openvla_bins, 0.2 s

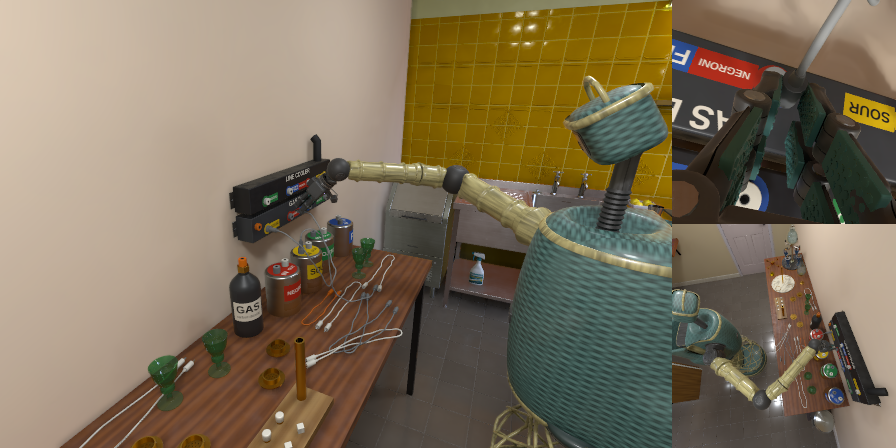R -139 -74 1460, -65 56 52, -41 32 -85, 15. Base. Camera 804, 1 -94 -35

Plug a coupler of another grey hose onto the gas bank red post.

125 141 139 130 130 129 0 128 128 128
